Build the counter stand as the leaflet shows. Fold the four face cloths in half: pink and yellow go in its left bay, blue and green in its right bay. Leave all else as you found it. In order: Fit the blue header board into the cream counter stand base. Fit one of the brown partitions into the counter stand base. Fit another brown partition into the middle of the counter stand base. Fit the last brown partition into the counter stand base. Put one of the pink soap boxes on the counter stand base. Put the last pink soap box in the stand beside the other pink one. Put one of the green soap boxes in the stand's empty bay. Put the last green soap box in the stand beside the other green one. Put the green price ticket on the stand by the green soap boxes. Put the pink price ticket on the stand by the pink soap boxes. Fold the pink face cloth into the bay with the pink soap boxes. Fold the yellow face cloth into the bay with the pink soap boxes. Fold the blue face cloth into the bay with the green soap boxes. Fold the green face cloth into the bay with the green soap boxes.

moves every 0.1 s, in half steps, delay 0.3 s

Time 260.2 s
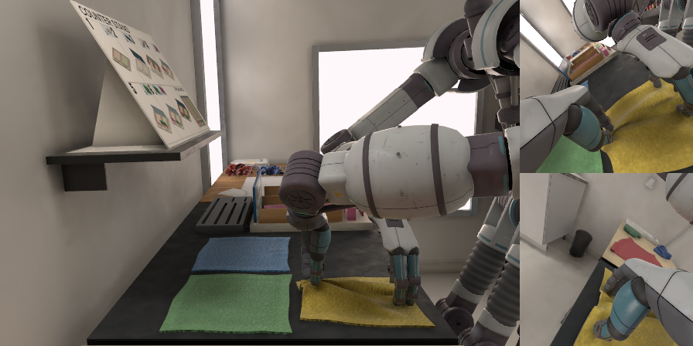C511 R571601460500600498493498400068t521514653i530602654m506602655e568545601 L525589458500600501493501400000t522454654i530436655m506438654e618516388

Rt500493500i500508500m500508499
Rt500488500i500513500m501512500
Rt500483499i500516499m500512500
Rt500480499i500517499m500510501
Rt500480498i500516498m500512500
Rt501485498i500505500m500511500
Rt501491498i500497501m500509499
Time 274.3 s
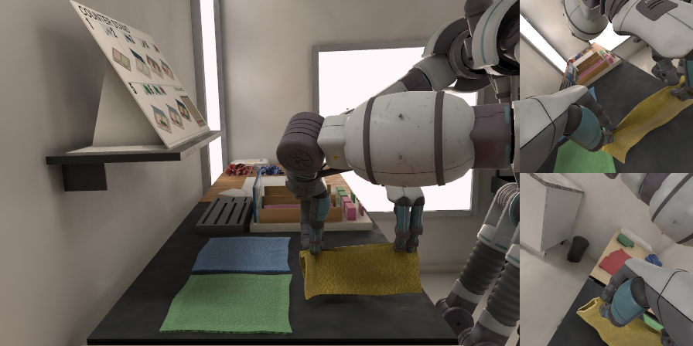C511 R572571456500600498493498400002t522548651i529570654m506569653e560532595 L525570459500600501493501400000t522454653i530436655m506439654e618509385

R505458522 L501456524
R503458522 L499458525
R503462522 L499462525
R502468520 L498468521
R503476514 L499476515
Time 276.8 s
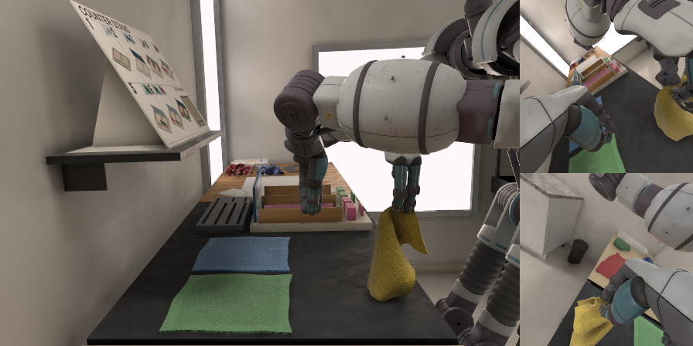C511 R572556464500600499493499400001t522548651i529570654m506569653e556526601 L525555467500600501493501400000t520449652i530437654m506438654e615507386

hold
hold
hold
R500490502 L499500496
R500480502 L498500492t501506501i501494501m500492501
R499468504 L499500488t501518502i501482502m500482502
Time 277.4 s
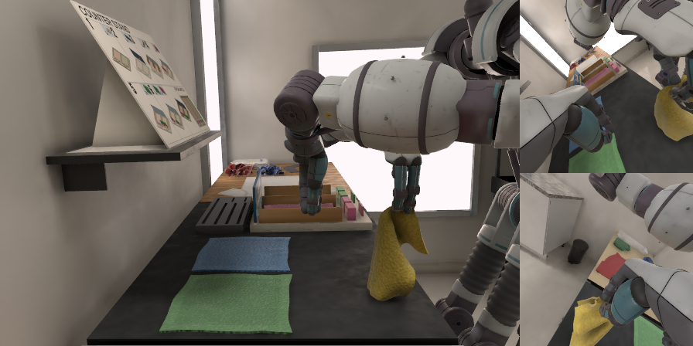C511 R572556464500600499493499400001t522548651i529570654m506569653e556526601 L525555467500600501492501400000t520451652i530436655m506437654e615507386

R499460504 L501500485t501525501i500469502m500478501
R497456505e488470501 L501500484t500520500i499479499m500478499
R499456504 L498500482i499489498m500486499
R497456507 L498500482t500504500
R498456511 L499502484
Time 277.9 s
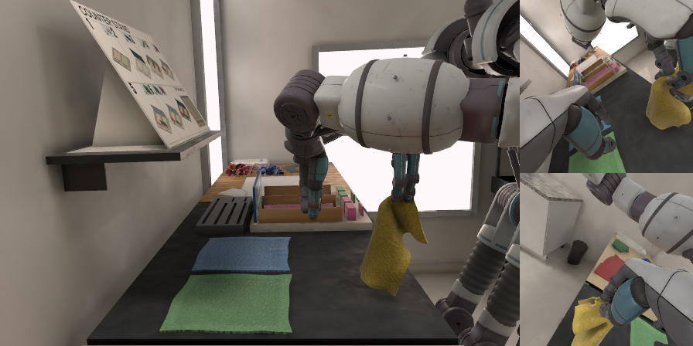C511 R572548465500600498493499400001t522548651i529570654m506569653e554521601 L525555464500600501493501400042t521474653i530409656m506413655e616506385

R493458516 L499500484
R491462522 L499498484
R486472530 L500500482e507484492
R483478536 L500500482e507484492
R482486539 L498500482
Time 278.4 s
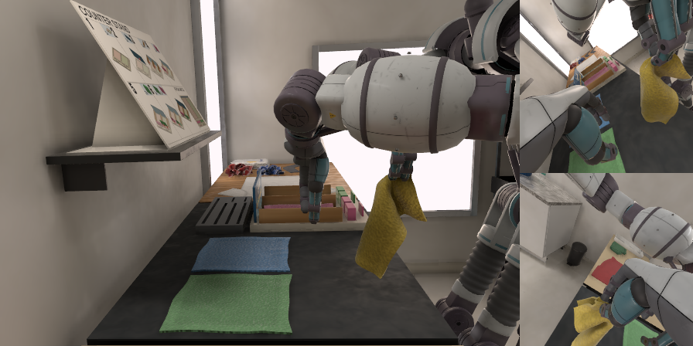C511 R571537468500600498493498400001t522548651i529570654m506569653e552515603 L525555459500600502493501400051t521478653i530407655m506406654e618505384

R482490539 L497500486
R480498541 L499500484
R482500541 L500500482
R480498541 L500500482
R482498541 L499500484
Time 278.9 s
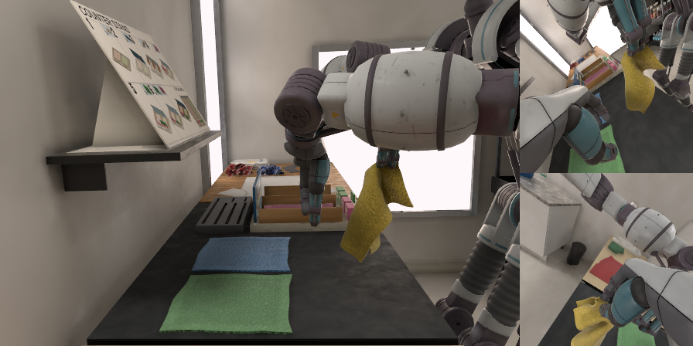C511 R567534478500600498493498400001t522548651i529570654m506569653e552514612 L524555455500600501493501400051t521478653i530407655m506406654e619502383

R482498541 L499500484
R480500541 L498500482
R480498541 L498500482
R482498541 L499500484
R484498538 L499500486
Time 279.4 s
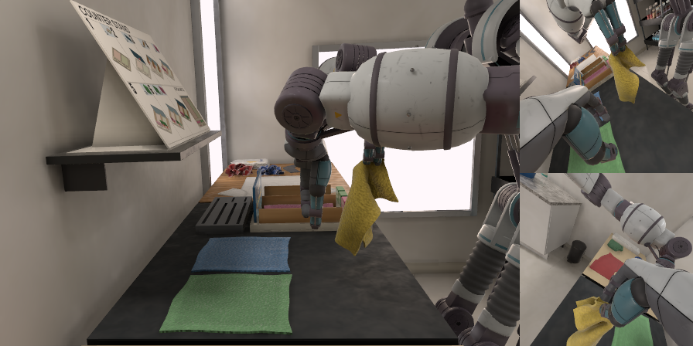C511 R562534488500600498493498400001t522548651i529570654m506569653e554514623 L524555451500600501493501400051t521478653i530407655m506406654e620501382

R484498532 L499500488
R489498523 L500500490
R493500514
L499500496
hold
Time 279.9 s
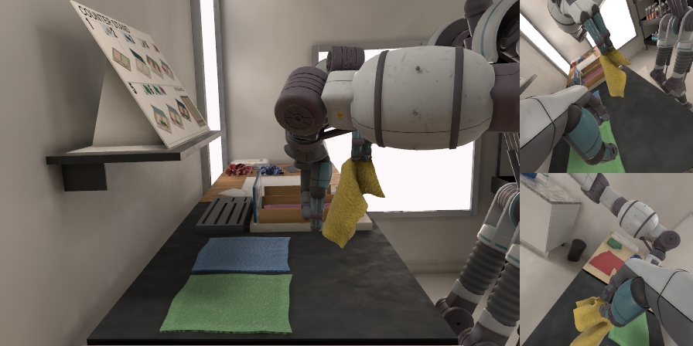C511 R558533497500600498493498400001t522548651i529570654m506569653e556514632 L524555447500600501493501400051t521478653i530407655m506406654e621500382

hold
hold
hold
hold
hold
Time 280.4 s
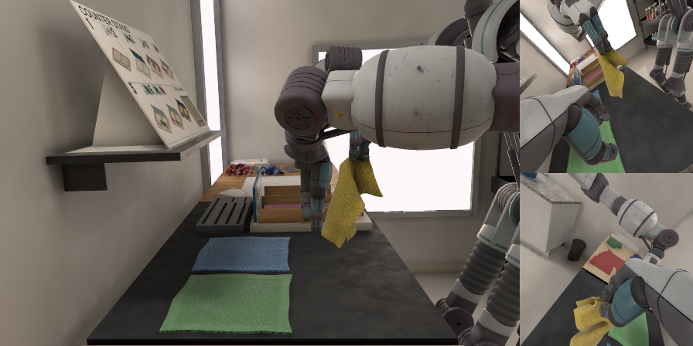C511 R557533497500600499493499400001t522548651i529570654m506569653e556514632 L524555447500600501493501400051t521478653i530407655m506406654e621500382

hold
hold
hold
hold
hold
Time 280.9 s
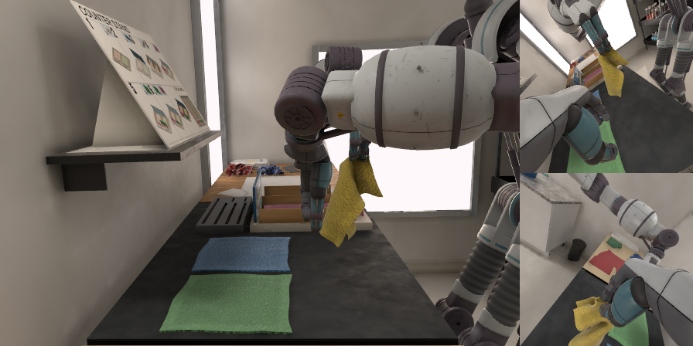C511 R557533497500600499493499400001t522548651i529570654m506569653e556514632 L524555447500600501493501400051t521478653i530407655m506406654e621500382

hold
hold
hold
hold
hold
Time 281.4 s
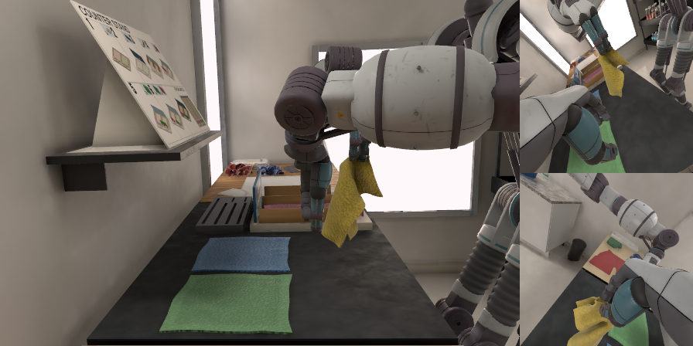C511 R557533497500600499493499400001t522548651i529570654m506569653e556514632 L524555447500600501493501400051t521478653i530407655m506406654e621500382

hold
hold
hold
hold
hold
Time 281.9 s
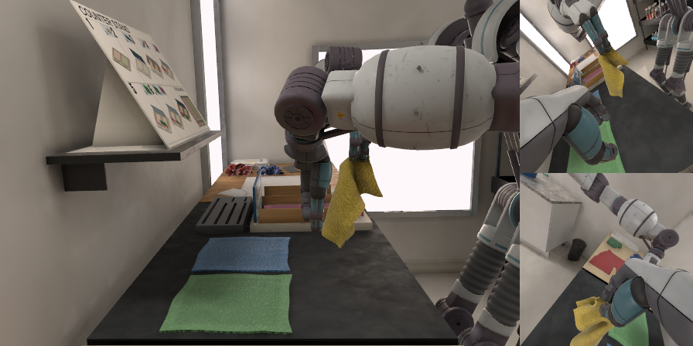C511 R557533497500600499493499400001t522548651i529570654m506569653e556514632 L524555447500600501493501400051t521478653i530407655m506406654e621500382

hold
hold
hold
hold
hold
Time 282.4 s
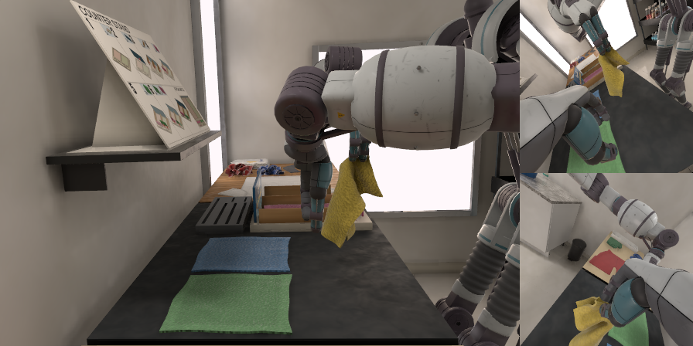C511 R557533497500600499493499400001t522548651i529570654m506569653e556514632 L524555447500600501493501400051t521478653i530407655m506406654e621500382

hold
hold
hold
hold
hold
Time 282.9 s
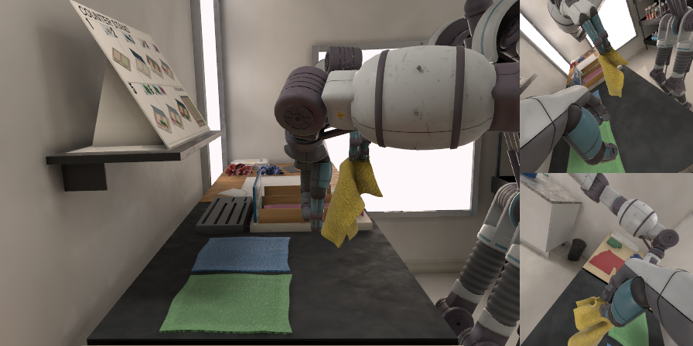C511 R557533497500600499493499400001t522548651i529570654m506569653e556514632 L524555447500600501493501400051t521478653i530407655m506406654e621500382

hold
hold
hold
hold
hold
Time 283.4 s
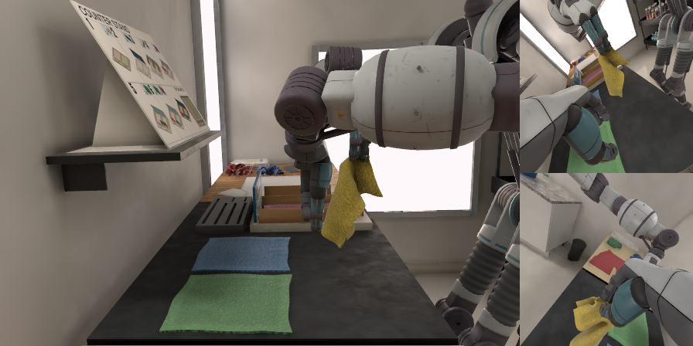C511 R557533497500600499493499400001t522548651i529570654m506569653e556514632 L524555447500600501493501400051t521478653i530407655m506406654e621500382

hold
hold
hold
hold
hold
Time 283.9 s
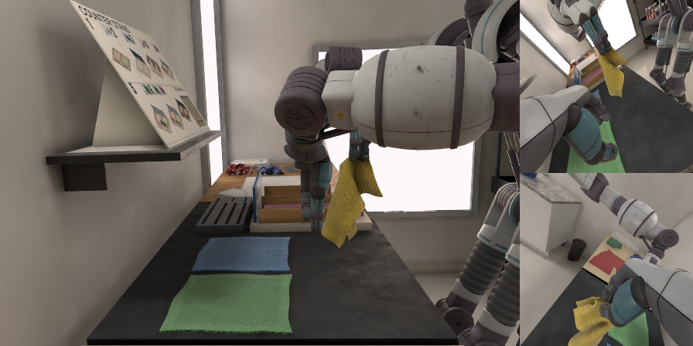C511 R557533497500600499493499400001t522548651i529570654m506569653e556514632 L524555447500600501493501400051t521478653i530407655m506406654e621500382

hold
hold
hold
hold
hold
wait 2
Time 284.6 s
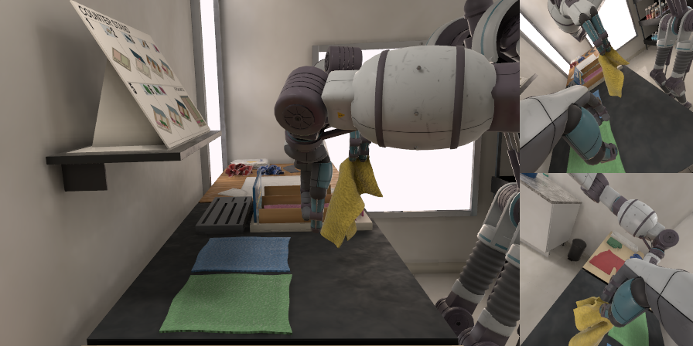C511 R557533497500600499493499400001t522548651i529570654m506569653e556514632 L524555447500600501493501400051t521478653i530407655m506406654e621500382

hold
hold
R496500499
R489500498
R480500494e496490499
R474500493
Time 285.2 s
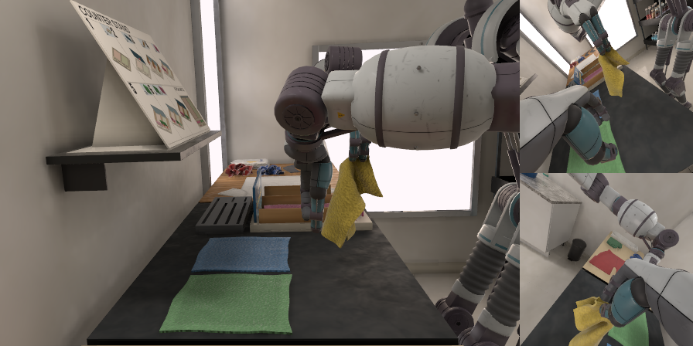C511 R557533497500600499493499400001t522548651i529570654m506569653e556514632 L524555447500600501493501400051t521478653i530407655m506406654e621500382

R472500492
R472502492
R472502492
R472502492
R472502494
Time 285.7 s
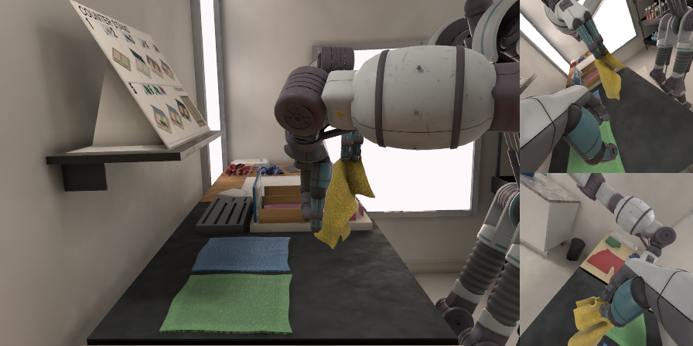C511 R551534496500600499493499400001t522548651i529570654m506569653e555512631 L524555447500600501493501400051t521478653i530407655m506406654e621500382

R472502494
R472500494
R472500492
R472500492
R472502492
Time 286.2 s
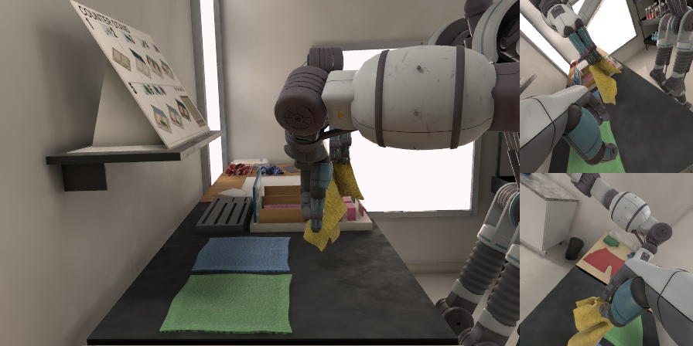C511 R544534494500600499493499400001t522548651i529570654m506569653e554511629 L524555447500600501493501400051t521478653i530407655m506406654e621500382

R474504493
R476508493
R483512496
R487516497
R494518499
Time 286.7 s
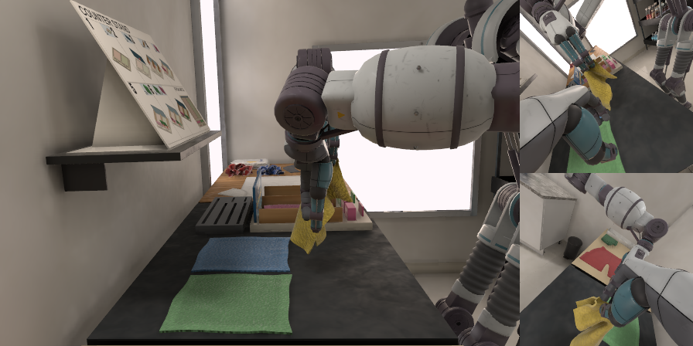C511 R537535492501600499493499400001t522548651i529570654m506569653e553511626 L524555447500600501493501400051t521478653i530407655m506406654e621500382

R498518500
R498518500
R498516500
R500518500
R504518499
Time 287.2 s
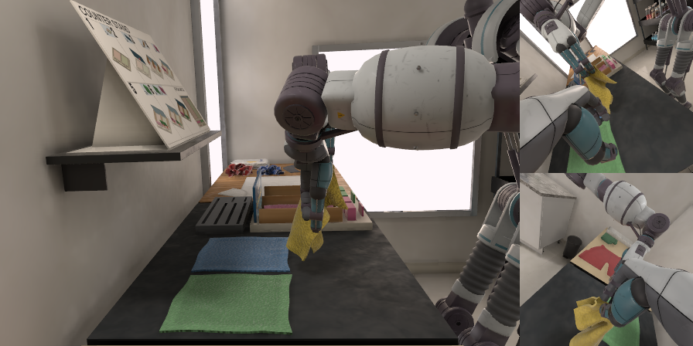C511 R535539491500600499493499400001t522548651i529570654m506569653e554513626 L524555447500600501493501400051t521478653i530407655m506406654e621500382

R506520501
R508518500
R510518500
R514518497
R516520499
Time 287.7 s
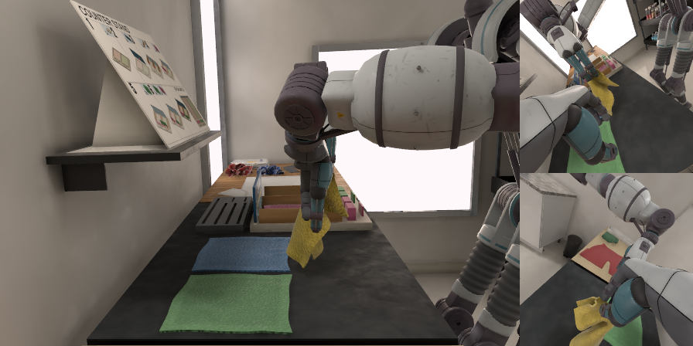C511 R536544492500600499493499400001t522548651i529570654m506569653e555516627 L524555447500600501493501400051t521478653i530407655m506406654e621500382

R518520498
R518520500
R518520498
R512514499
hold
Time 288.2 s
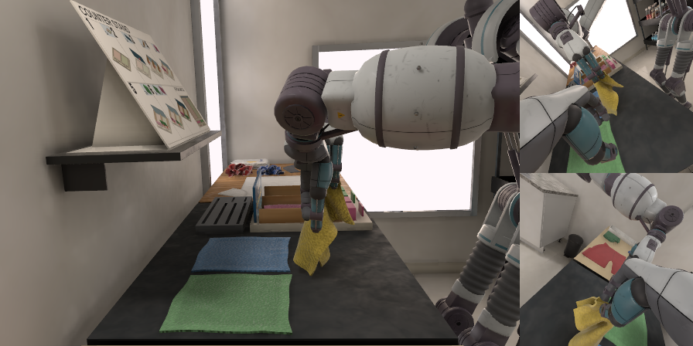C511 R540549491500600499493499400001t522548651i529570654m506569653e557519627 L524555447500600501493501400051t521478653i530407655m506406654e621500382

hold
hold
hold
hold
R508508500
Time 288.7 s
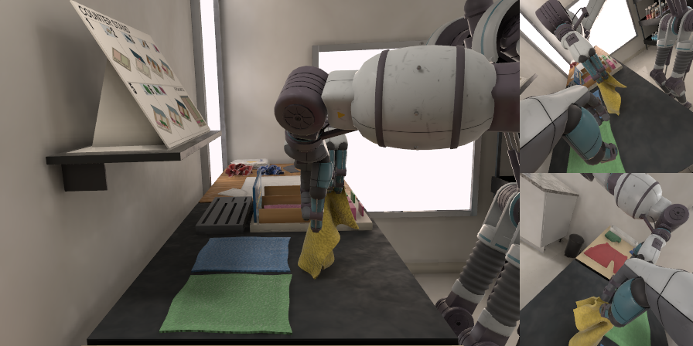C511 R542551491500600499493499400001t522548651i529570654m506569653e558521627 L524555447500600501493501400051t521478653i530407655m506406654e621500382

R516516499
R522522497e505508505
R522520497
R522520499
R522522499
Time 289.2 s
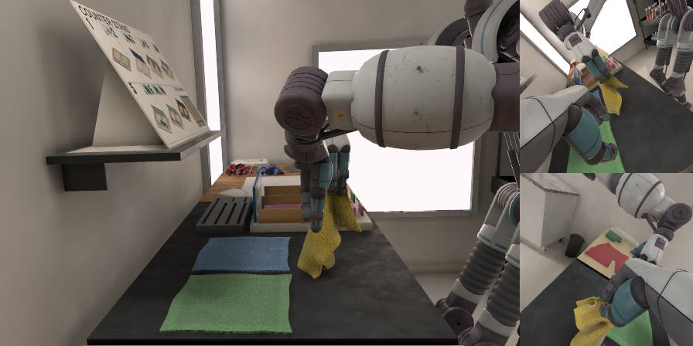C511 R544553491500600499493499400001t522548651i529570654m506569653e558522628 L524555447500600501493501400051t521478653i530407655m506406654e621500382

R522522499
R524522499
R524520499
R524520499
R524522499
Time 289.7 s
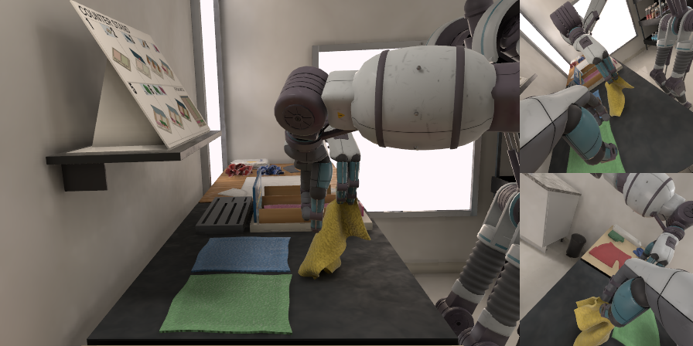C511 R550559490500600499493499400001t522548651i529570654m506569653e560525628 L524555447500600501493501400051t521478653i530407655m506406654e621500382

R524522499
R524520497
R522520497
R524522499
R524522499
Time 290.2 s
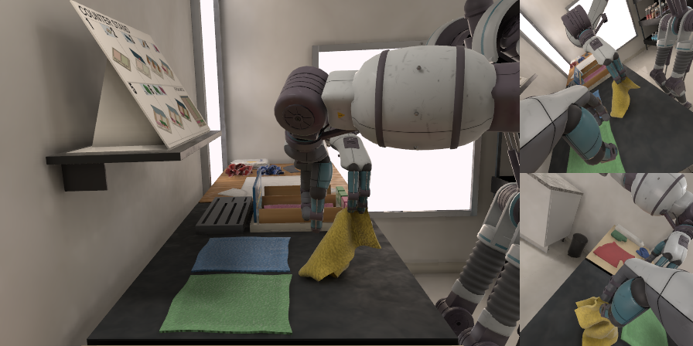C511 R556564490500600499493499400001t522548651i529570654m506569653e562529629 L524555447500600501493501400051t521478653i530407655m506406654e621500382

R524520499
R524520497
R524520499
R524520499
R522518499
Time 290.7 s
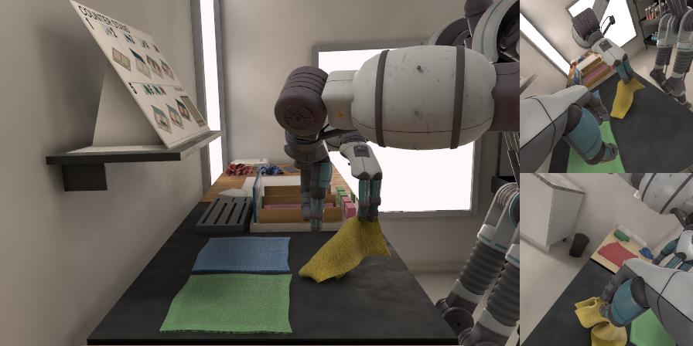C511 R562569490500600499493499400001t522548651i529570654m506569653e565533629 L524555447500600501493501400051t521478653i530407655m506406654e621500382

R522518497
R522518497
R524520499
R524518499
R524518499
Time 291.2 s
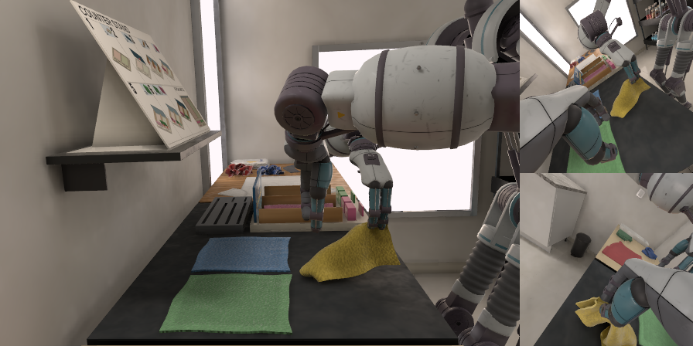C511 R568574489500600499493499400001t522548651i529570654m506569653e567537628 L524555447500600501493501400051t521478653i530407655m506406654e621500382

R522518497
R522520499
R520516498
R518514498
R514510499e502502500
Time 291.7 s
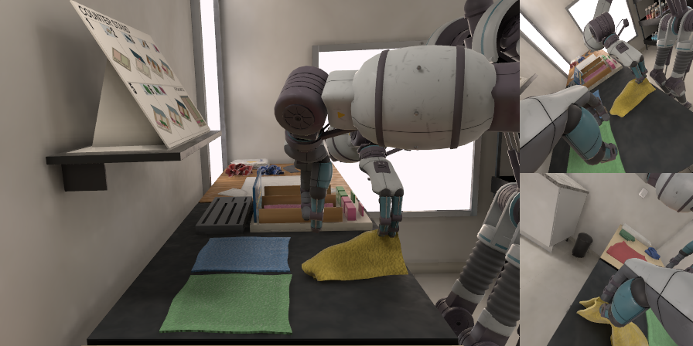C511 R575579489500600499493499400001t522548651i529570654m506569653e570541628 L524555447500600501493501400051t521478653i530407655m506406654e621500382

R508508500
hold
hold
hold
hold
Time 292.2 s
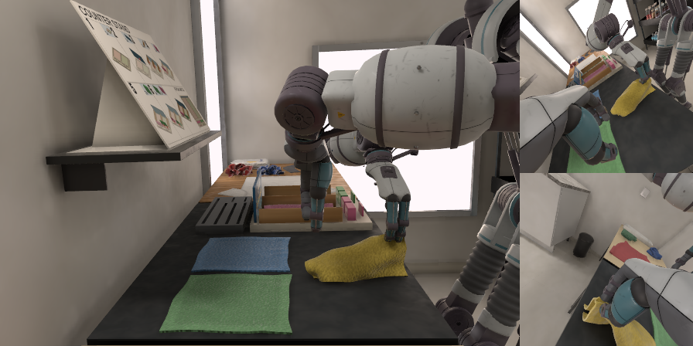C511 R577581489500600499493499400001t522548651i529570654m506569653e571542628 L524555447500600501493501400051t521478653i530407655m506406654e621500382

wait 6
L502506510
L503512522
L504520536
L506524546
L507528550
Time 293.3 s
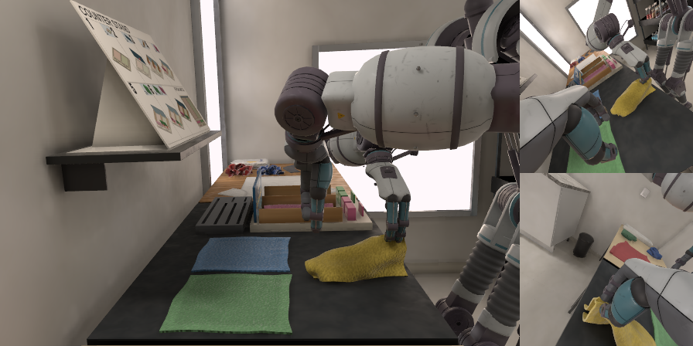C511 R577581489500600499493499400001t522548651i529570654m506569653e571542628 L524556449500600501493501400051t521478653i530407655m506406654e621501382

L507526552
L507526552
L507528550
L505528550
L507528552
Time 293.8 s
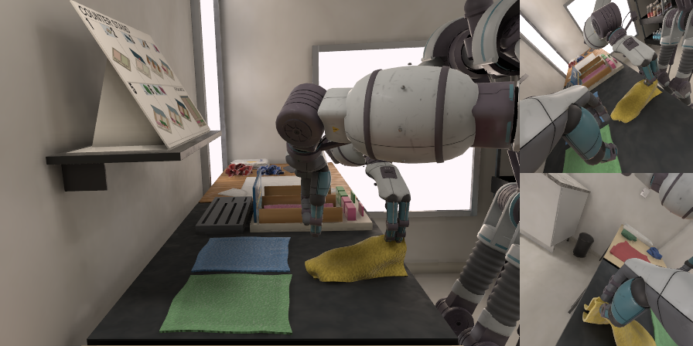C511 R577581489500600499493499400001t522548651i529570654m506569653e571542628 L526563462500600501493501400051t521478653i530407655m506406654e618506384

L507528550
L507528552
L505526550e484520514
L505526552
L505526550
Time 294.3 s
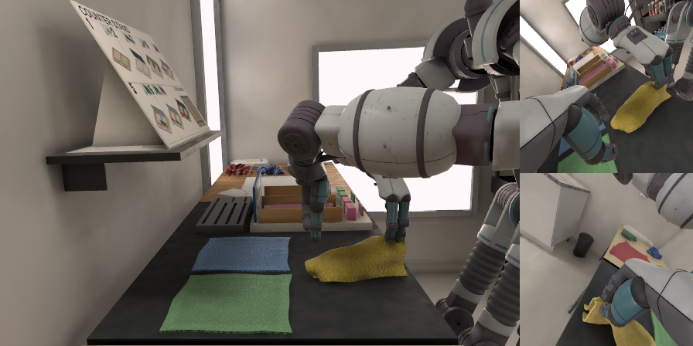C511 R577581489500600499493499400001t522548651i529570654m506569653e571542628 L527570474500600501493501400051t521478653i530407655m506406654e615513388

L507528550
L506526546
L506522540
L504514528
L501508516
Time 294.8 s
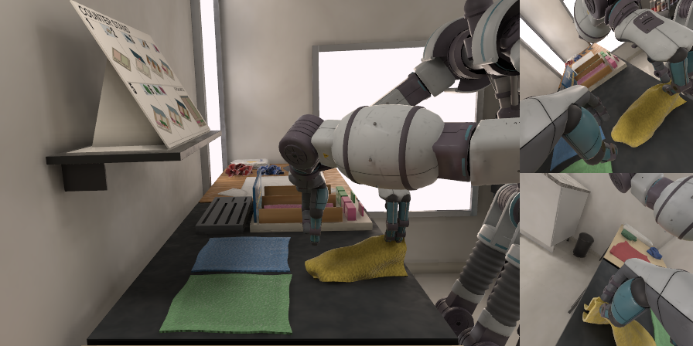C511 R577581489500600499493499400001t522548651i529570654m506569653e571542628 L529577486500600501493501400051t521478653i530407655m506406654e611520393

L500504508
L501502504
hold
hold
hold
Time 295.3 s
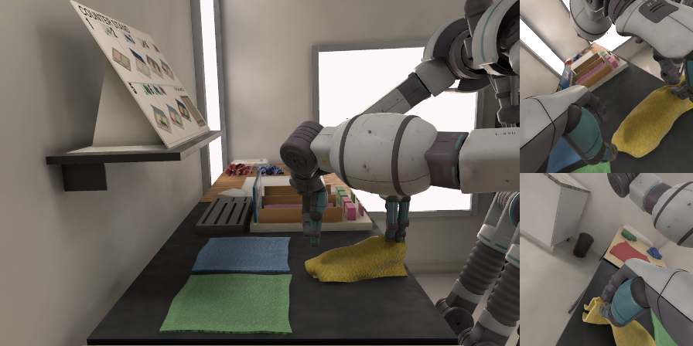C511 R577581489500600499493499400001t522548651i529570654m506569653e571542628 L529579490500600501493501400051t521478653i530407655m506406654e609522394

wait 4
L500506500t500502500i500497500m500497500
L502512502t500506500i500494500m500494500
L503520503i500494500m500494500
L505524503
L505526503
L503526503
L503524503
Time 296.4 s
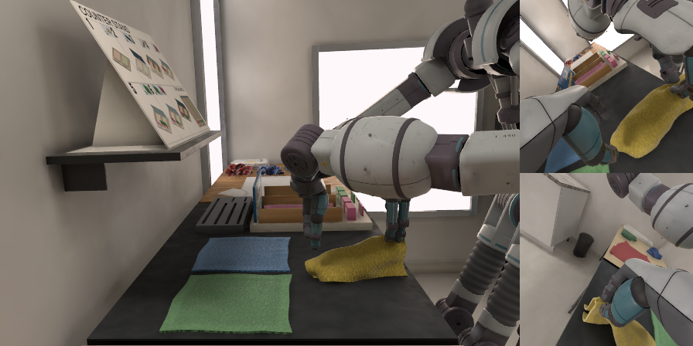C511 R577581489500600499493499400001t522548651i529570654m506569653e571542628 L530582491500600501492501400062t521483653i530401655m506400654e610524395

L503524503
L502524502
L502522502
L500520502
L500518502
